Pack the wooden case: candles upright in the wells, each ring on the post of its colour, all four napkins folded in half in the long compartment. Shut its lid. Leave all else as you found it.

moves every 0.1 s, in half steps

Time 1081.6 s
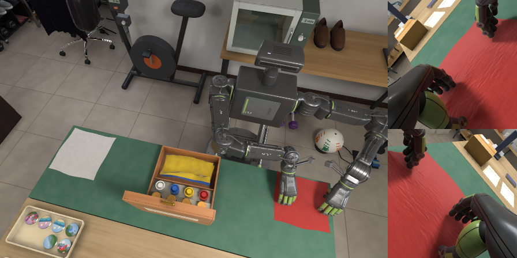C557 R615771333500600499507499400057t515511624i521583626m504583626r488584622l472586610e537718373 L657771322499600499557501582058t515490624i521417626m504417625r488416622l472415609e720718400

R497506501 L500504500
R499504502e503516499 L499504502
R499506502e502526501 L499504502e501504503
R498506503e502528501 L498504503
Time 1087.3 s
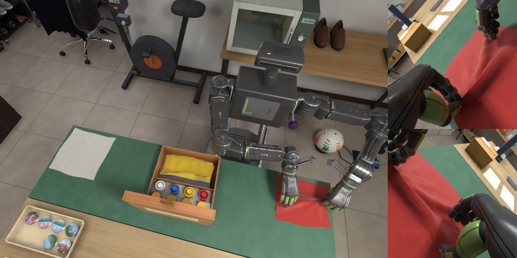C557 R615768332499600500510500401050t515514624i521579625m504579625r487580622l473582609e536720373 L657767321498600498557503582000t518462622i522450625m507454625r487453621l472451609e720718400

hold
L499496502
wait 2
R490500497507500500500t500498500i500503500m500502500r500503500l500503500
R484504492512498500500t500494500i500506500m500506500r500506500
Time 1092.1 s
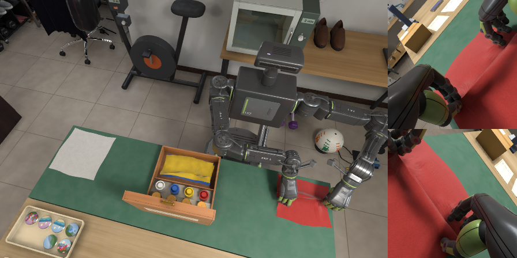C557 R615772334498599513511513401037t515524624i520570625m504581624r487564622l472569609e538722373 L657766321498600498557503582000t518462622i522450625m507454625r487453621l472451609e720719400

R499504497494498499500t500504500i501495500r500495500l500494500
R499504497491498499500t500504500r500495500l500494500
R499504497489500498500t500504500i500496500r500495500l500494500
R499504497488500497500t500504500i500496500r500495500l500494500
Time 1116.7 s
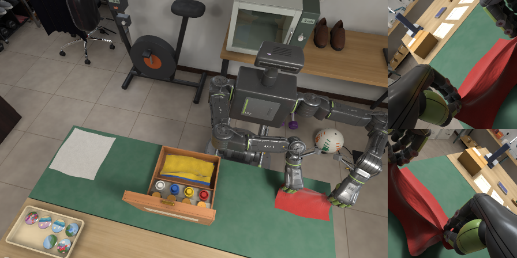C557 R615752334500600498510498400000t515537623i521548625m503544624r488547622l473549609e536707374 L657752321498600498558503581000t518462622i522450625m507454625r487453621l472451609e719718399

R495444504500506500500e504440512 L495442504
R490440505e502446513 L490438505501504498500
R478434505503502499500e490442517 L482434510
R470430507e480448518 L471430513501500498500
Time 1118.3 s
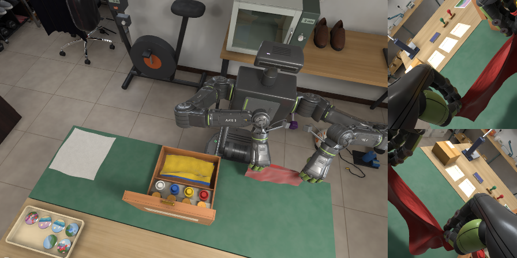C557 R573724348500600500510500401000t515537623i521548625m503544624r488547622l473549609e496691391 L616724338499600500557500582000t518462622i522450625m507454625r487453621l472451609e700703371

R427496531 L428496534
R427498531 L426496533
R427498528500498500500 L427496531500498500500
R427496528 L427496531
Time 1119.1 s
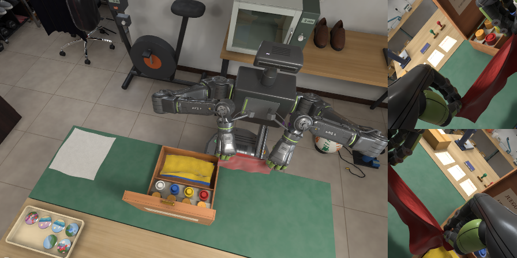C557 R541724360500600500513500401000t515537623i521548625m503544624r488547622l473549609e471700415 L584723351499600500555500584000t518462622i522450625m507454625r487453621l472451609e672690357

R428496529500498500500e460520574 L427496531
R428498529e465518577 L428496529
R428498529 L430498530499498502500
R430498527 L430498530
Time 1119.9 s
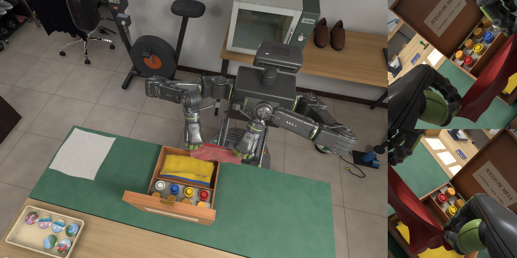C557 R509724372500600500513500401000t515537623i521548625m503544624r488547622l473549609e460710446 L552723363500600500554500584000t518462622i522450625m507454625r487453621l472451609e638682355

R438500525 L437498527
R440498522 L441500525
R445498521 L445500521
R451500519 L451498519
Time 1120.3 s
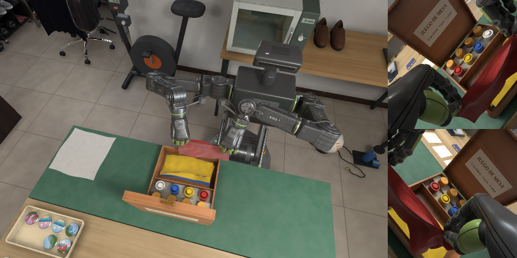C557 R495724377500600500513500401000t515537623i521548625m503544624r488547622l473549609e459713458 L539723368499600500554500584000t518462622i522450625m507454625r487453621l472451609e624680359

R455500517 L456498518e456484527
R460498516 L460498516e464472532
R463496515 L463498515e469470535
R468498514 L468498514e471474532
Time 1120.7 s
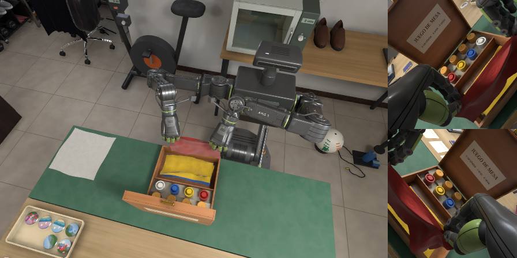C557 R486724380500600500513500401000t515537623i521548625m503544624r488547622l473549609e460715464 L529723372499600500554500584000t518462622i522450625m507454625r487453621l472451609e616675365

R475500510 L475498510e474486524
R479498508 L480498509e476496516
R488498504 L490500505e485500510
L497498501
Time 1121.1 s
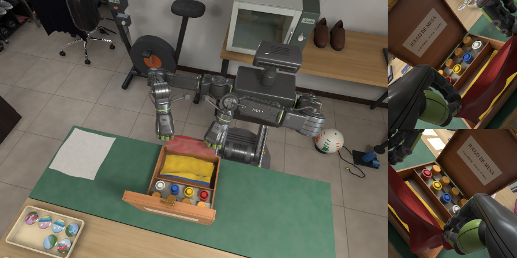C557 R481724382500600500513500401000t515537623i521548625m503544624r488547622l473549609e460715467 L524723374499600500554500584000t518462622i522450625m507454625r487453621l472451609e612674369

hold
hold
hold
hold
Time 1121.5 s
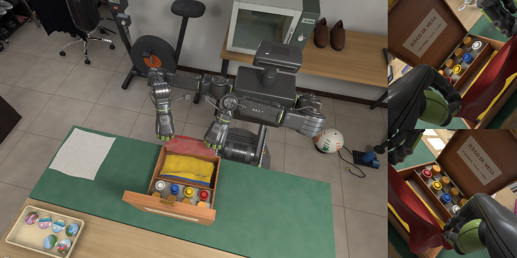C557 R481724382500600500513500401000t515537623i521548625m503544624r488547622l473549609e460715467 L524723374499600500554500584000t518462622i522450625m507454625r487453621l472451609e612674369

R503498499 L504498500
R505498499 L505498499
hold
hold
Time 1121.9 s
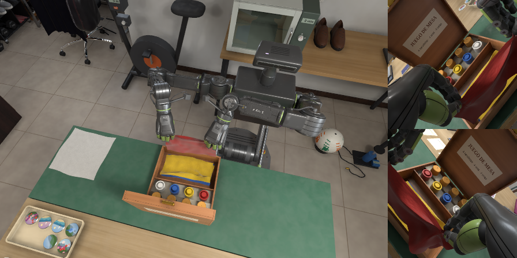C557 R481724382500600500513500401000t515537623i521548625m503544624r488547622l473549609e460715467 L524723373499600500554500584000t518462622i522450625m507454625r487453621l472451609e612674368

hold
hold
hold
hold
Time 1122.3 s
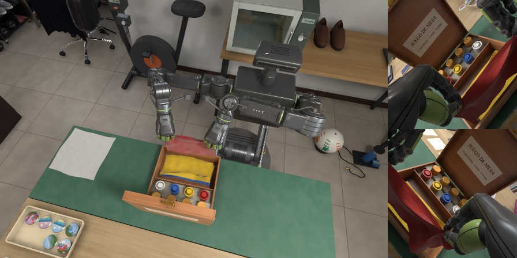C557 R481724382500600500513500401000t515537623i521548625m503544624r488547622l473549609e460715467 L524723373499600500554500584000t518462622i522450625m507454625r487453621l472451609e612674368

hold
hold
hold
hold
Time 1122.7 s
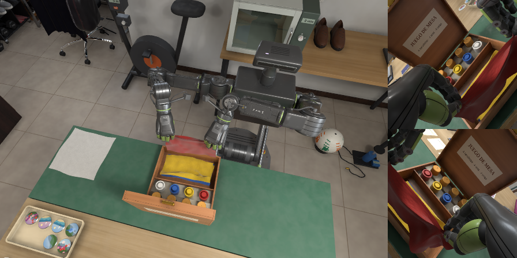C557 R481724382500600500513500401000t515537623i521548625m503544624r488547622l473549609e460715467 L524723373499600500554500584000t518462622i522450625m507454625r487453621l472451609e612674368

hold
hold
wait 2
R502504501 L503506499500502500500
R502510501500502500500 L502512497
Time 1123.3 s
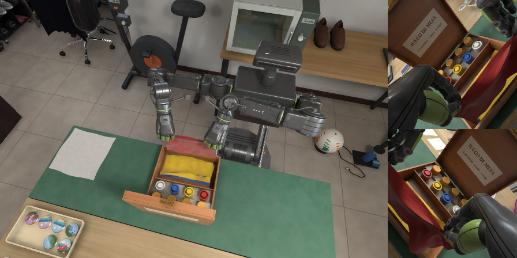C557 R481725382500600500513500401000t515537623i521548625m503544624r488547622l473549609e460715467 L524724373499600500554500584000t518462622i522450625m507454625r487453621l472451609e612674368

R500518500500504500500 L499518495500504500500
R500520500500506500500 L499520495500506500500
R501522503500506500500 L499524495500506500500
R501522503499504502500 L500524496500504500500
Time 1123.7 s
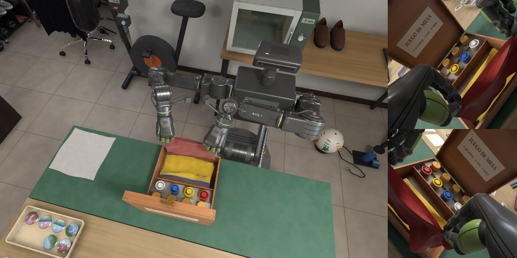C557 R481729382500600500510500400000t515537623i521548625m503544624r488547622l473549609e461716470 L524728372499600500557500582000t518462622i522450625m507454625r487453621l472451609e612676366

R502524501 L500522496
R503524499500502500500 L501522498
R503522499 L501524498
R501522498 L501524498
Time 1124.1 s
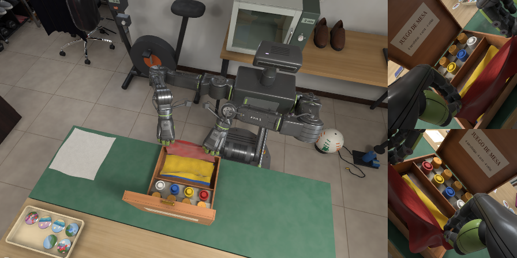C557 R481735382500600500508500400000t515537623i521548625m503544624r488547622l473549609e462717473 L523734372499600500558500581000t518462622i522450625m507454625r487453621l472451609e611679365

R500522496 L500522496
R500520493 L500520493
R501520491 L501520491
R500518493503500499500 L501522494503502499500
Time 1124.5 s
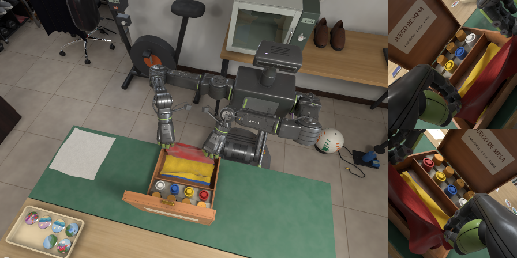C557 R481740381500600500508500400000t515537623i521548625m503544624r488547622l473549609e462717473 L523739370500600500558500581000t518462622i522450625m507454625r487453621l472451609e611681364

R501518498 L501520498e494528487
R503516502503500499500 L502516501503500499500e494530487
R504512505503500499500 L504512505
R502508504503500499500 L502508504503500499500
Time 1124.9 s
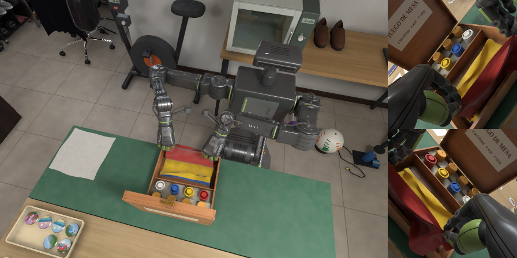C557 R481744381501600503508503400000t515537623i521548625m503544624r488547622l473549609e462717474 L523743370500600502559498581000t518462622i522450625m507454625r487453621l472451609e610686361

L503504502
hold
hold
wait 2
R503498499
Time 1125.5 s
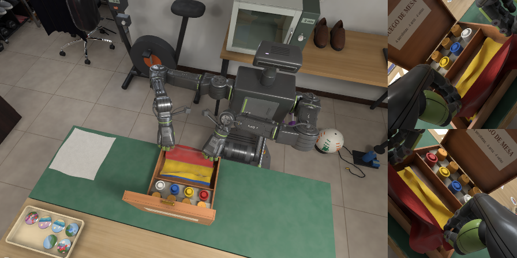C557 R481745381501600503508503400000t515537623i521548625m503544624r488547622l473549609e462717474 L523744371500600503559497581000t518462622i522450625m507454625r487453621l472451609e610687361

R502504497505500499500 L499504497504500500500
R501510494508500498500 L500510493510500499500
R499516490514500497500 L500518488514500497500
R498520487516500496500 L498520487515500495500t501476489
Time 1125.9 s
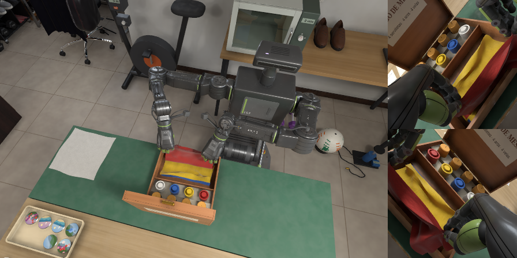C557 R480747380503599511509511401000t515537623i521548625m503544624r488547622l473549609e461717470 L523747369502599511559490580000t518462622i522450625m507454625r487453621l472451609e611690360

R499520483516500496500 L498520485515500495500
R497518482514500497500 L499518483516500496500
R497516482516500496500 L498516480516500496500
R498514480516500496500 L498514480516500496500
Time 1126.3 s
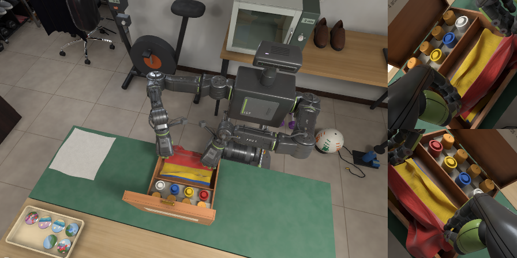C557 R480752376506597523509523403000t515537623i521548625m503544624r488547622l473549609e460717461 L522751366506597523558478579000t518462622i522450625m507454625r487453621l472451609e610695357

R498514480516500496500 L497514482516500496500
R497514482516500496500 L497514482516500496500
R497512482516500496500e501496461 L497512482516500496500
R497508482514500497500e501492461 L499510483514500497500e489528498
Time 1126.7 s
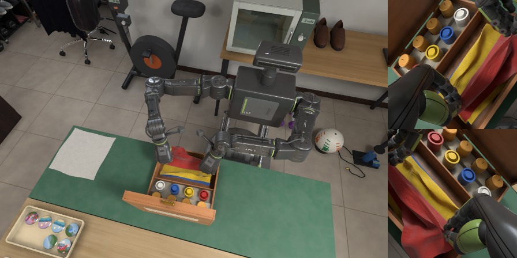C557 R479755372510593535510534407000t515538623i521549625m503544624r488547622l473549609e459717452 L521754362509593535557467575000t518462622i522450625m507454625r487453621l472451609e609701356

R499506483514500497500 L498508485514500497500
R501508487514500497500 L498510487514500497500t501476489
R499504490510500499500 L499504490511500497500
R500502493507500500500 L501504491507500497500
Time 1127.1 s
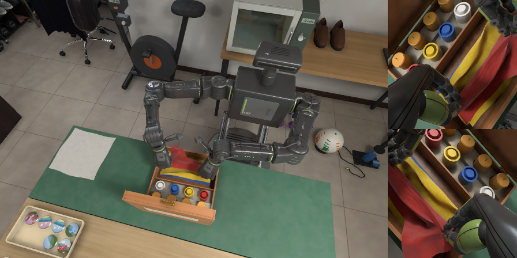C557 R478757370511589543511542410000t515538623i521549625m503545624r488547622l473549609e460717444 L521756359511589543556458572000t518462622i522449625m507454625r487453621l472451609e607706356

R502500497 Li498516492
hold
hold
Li499517492
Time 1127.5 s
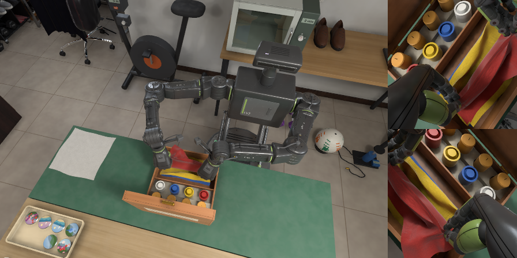C557 R478757369511589544511543410000t515538623i521549625m503545624r488547622l473549609e460717443 L520756359512589544556458571000t517461622i520449625m507454625r487453621l472451609e606706357

hold
hold
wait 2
R499500497497498501500 L501498498496498502500
R498502492493496500500 L501502494492498502500
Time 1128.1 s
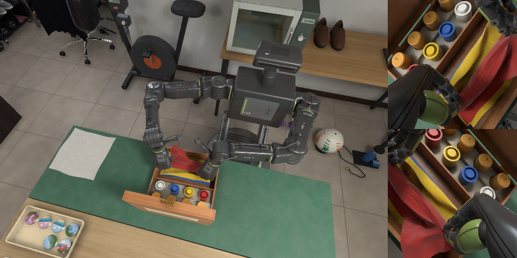C557 R478757369511589543512542410000t515538623i521549625m503545624r488547622l473549609e460717443 L520756358511590543556459572000t518462622i521450625m507454625r487453621l472451609e607706357

R498504487489496503500 L501504491488496504500
R498506487488496504500 L499504490485494505500
R498506487488494504500 L500504488484494504500
R498504487489496503500 L500504488484496504500
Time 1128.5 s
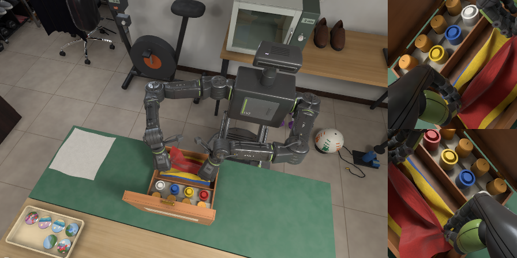C557 R477759366508593536514535407000t515538623i521549625m503545624r488547622l473549609e460718444 L520758356507594533554468578000t518462622i521450625m507454625r487453621l472451609e608705356

R499504490487498502500 L500502488484498504500
R501504491486500503500 L501502491484498504500
R500504493486500503500 L500504493484500504500
R501502491486500503500 L501504491484500504500
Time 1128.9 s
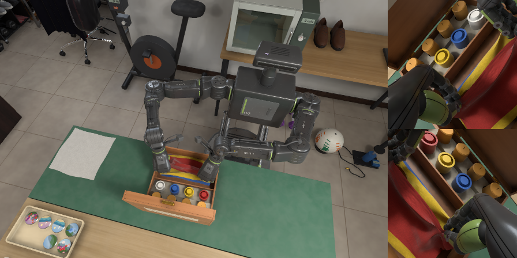C557 R477761363506596528514527405000t515538623i521549625m503544624r488547622l473549609e459718446 L519759353504597522554479582000t518462622i521450625m507454625r487453621l472451609e608704356

R499502490486500503500 L501504491484500504500e498506499
R500502493486500503500 L500502493484500504500e501510498
R500502496490500501500 L500502496486500503500e498512499
R502500497495500501500 L502502497492500502500
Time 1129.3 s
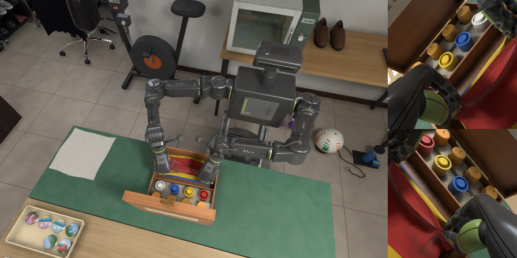C557 R476762361504598519514518403000t515538623i521549625m503544624r488547622l473549609e459719449 L519760351502599510554490583000t518462622i521450625m507454625r487453621l472451609e609705356

R501498498496500502500 Le498510499
L503498499497500501500
R502498501
hold
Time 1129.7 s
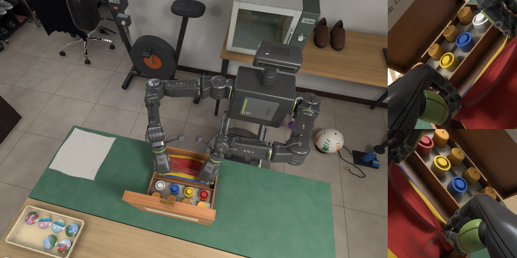C557 R476762360503598517514517402000t515538623i521549625m503544624r488547622l473549609e459719450 L519760350501600508554492584000t518462622i521450625m507454625r487453621l472451609e609706355

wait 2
Rt503525489i498483492m502495497r499501500l499502500 Lt501478490i498514493m498507495r500498500l500499500
Rt501513496i499495497m501504500r500503499l499505500 Lt499489497i499503498m497498499r500492501l499494501
Rt500498501i500509501m499515502r500513500l499513500 Lt497503501i500491500m497487500r500487501l500487501
Rt500492501i500514500m500513500r500512500l500516501 Lt496508503i499488501m498485501r500486500l500486500
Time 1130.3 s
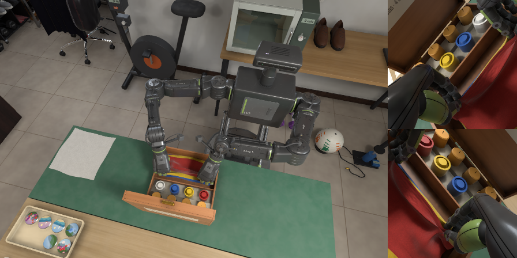C557 R476762360503598517514517402000t515539623i521552626m504551625r488551621l472554609e459719450 L519760350501600508554492584000t517460622i522446625m505450624r487446622l471445610e609706355

Rt500489502i500514500m500514500r500508500l502507500 Lt497511502i499489500m498486500
Rt500493501i500508500m501508500r500507500l501505500 Lt499507501i499494500m499493500r500495500l501495499
Ri500502500m500504501 Li499498500r500498500
hold
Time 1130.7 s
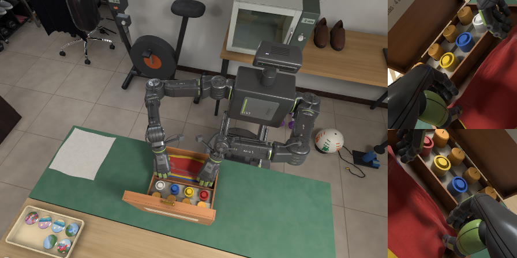C557 R476762360503598517514517402019t515530624i521564626m504564625r488563621l473565610e459719450 L519760350501600508554492584018t515470624i521436625m504437625r487437622l473435609e609706355

hold
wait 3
R501490498 L501490498
R500480493496500500500 L500478496
R499468486492500502500 L501468494497500501500
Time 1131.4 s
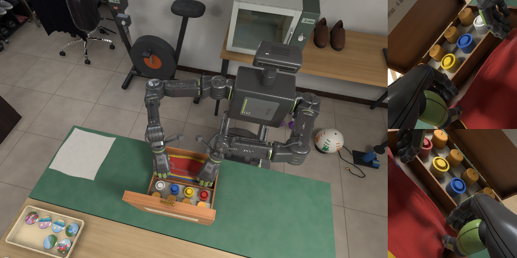C557 R476760359504599516514515402019t515530624i521564625m504564626r488564621l473565610e459719449 L518759349501600508554492584019t515470624i521436625m504437625r487436622l473435609e609705356

R499462486488500504500 L501462491495500501500
R500456488486500503500 L502456492495500501500
R501454498489500503500 L504456500495500501500
R504454505492500502500 L506454506495500501500
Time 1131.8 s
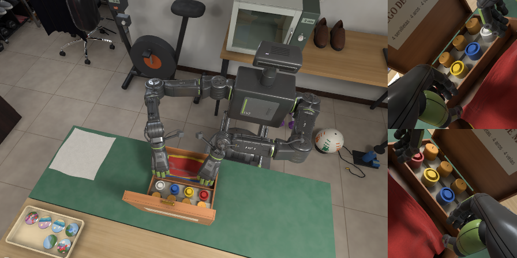C557 R475752356501600508514507401019t515530624i521564625m504564626r488564621l473565610e459718450 L518750348501600504554496584019t515470624i521436625m504437625r487436622l473435609e609701356

R505454508493500500500 L506454509496500502500
R504452509495500501500 L506456509496500502500
R504452509495500501500 L505456508
R503458507495500501500 L505460508497500501500
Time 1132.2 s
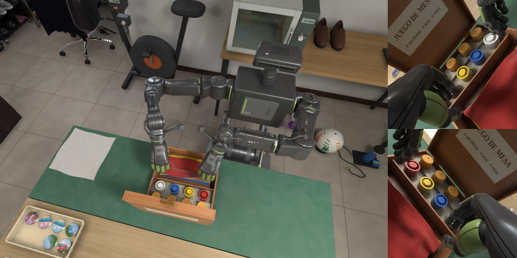C557 R475742358501600503514503401019t515530624i521564625m504564626r488564621l473565610e459716451 L519741349499600502554499584019t515470624i521436625m504437625r487436622l473435609e610696357

R504468505495500501500 L505468508497500501500
R504478505 L504480505
L503490502
R502496501 Le495492504
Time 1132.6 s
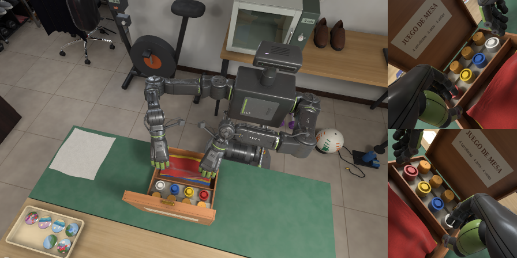C557 R476738358500600500514500401019t515530624i521564625m504564626r488564621l473565610e459716452 L519737350499600501554500584019t515470624i521436625m504437625r487436622l473435609e610694358

hold
L502498501
hold
B500499500
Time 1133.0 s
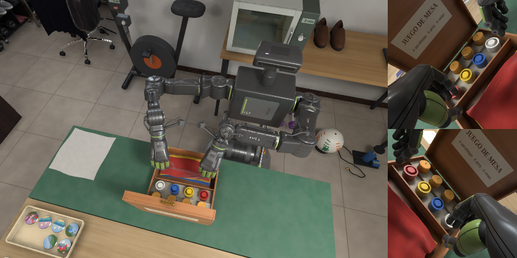C557 R475738358500600500514500401019t515530624i521564625m504564626r488564621l473565610e459716451 L519737350499600501554500584019t515470624i521436625m504437625r487436622l473435609e610693358

B500495500
B500489500
L499498502498500499500 B500482500
B500476500
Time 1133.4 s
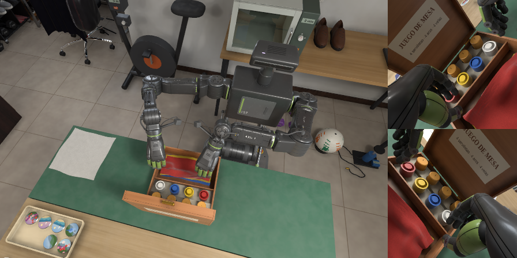C557 R470738360500600500514500401019t515530624i521564625m504564626r488564621l473565610e455716453 L514737351499600500554500584019t515470624i521436625m504437625r487436622l473435609e606693359

B500471500
B500466500
B500461500
B500456501
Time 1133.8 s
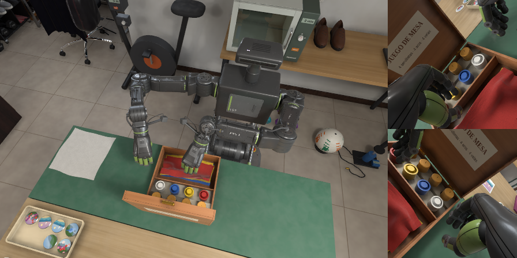C557 R455738364500600500514500401019t515530624i521564625m504564626r488564621l473565610e441716456 L499737355500600500554500584019t515470624i521436625m504437625r487436622l473435609e592693363

B500452501
B500448500
B500445500
B501443501
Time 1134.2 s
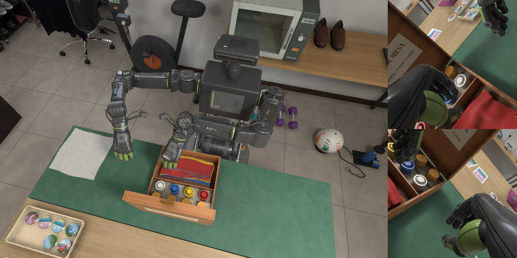C557 R433738369500600500514500401019t515530624i521564625m504564626r488564621l473565610e420716462 L477737361500600500554500584019t515470624i521436625m504437625r487436622l473435609e570693369

B501441501
B500439500
B500438500
B500437500
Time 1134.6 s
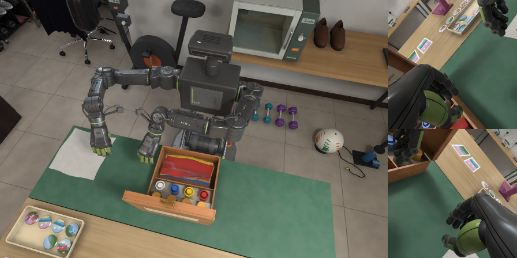C557 R408738375500600500514500401019t515530624i521564625m504564626r488564621l473565610e394716468 L452737367500600500554500584019t515470624i521436625m504437625r487436622l473435609e546693375

B500437501
B500438501
B500440500
B500441500
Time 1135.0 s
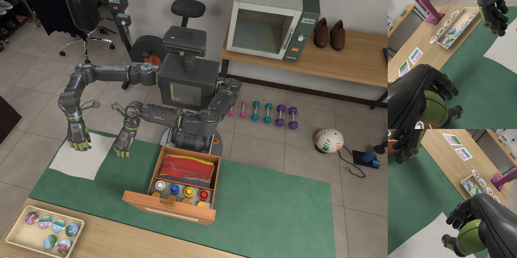C557 R382738382500600500514500401019t515530624i521564625m504564626r488564621l473565610e369716474 L426737374500600500554500584019t515470624i521436625m504437625r487436622l473435609e520693382

B500444500
B501447501
B501451500
B500454500
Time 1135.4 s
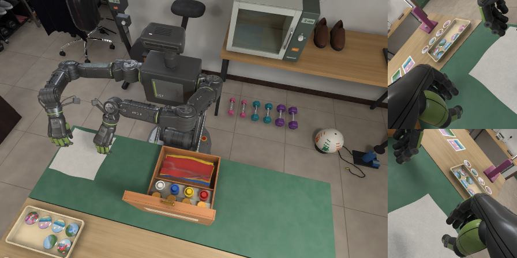C557 R360738387500600500514500401019t515530624i521564625m504564626r488564621l473565610e346716479 L404737379500600500554500584019t515470624i521436625m504437625r487436622l473435609e498693387

B500460500
B500464501
B500469500
B500475500
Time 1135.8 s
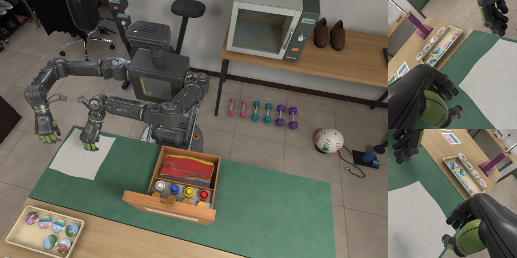C557 R346738391500600500514500401019t515530624i521564625m504564626r488564621l473565610e330715483 L390737383500600500554500584019t515470624i521436625m504437625r487436622l473435609e482693391

B500481500
R504496500 B500486501
B500492500
hold
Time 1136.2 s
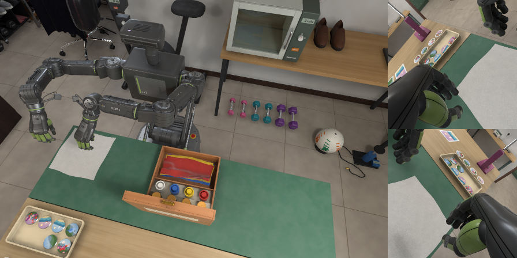C557 R341738392500600500514500401019t515530624i521564625m504564626r488564621l473565610e324715485 L385737384500600500554500584019t515470624i521436625m504437625r487436622l473435609e476693393

hold
hold
hold
hold
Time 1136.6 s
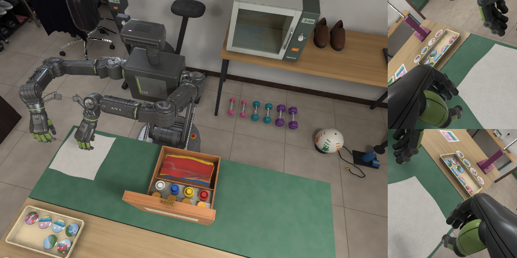C557 R341738392500600500514500401019t515530624i521564625m504564626r488564621l473565610e324716485 L385737384500600500554500584019t515470624i521436625m504437625r487436622l473435609e476693393

R502516508500502500500t500491500i500510500m500510500r500510500l500509500 L497518505500502500500t500510500i500490500m500489500r500490500l500489500
R505536515500506500500t500485500i500515500m500513500r500514500l500515500 L496538507500506500500t500515500i500485500m500485500r500486500l500486500
R505550519500508500500t500487500m500513500r500511500l500512500 L494552510500508500500r500487500l500487500
R503554518500508500500r500506500l500507499 L493554512500508500500
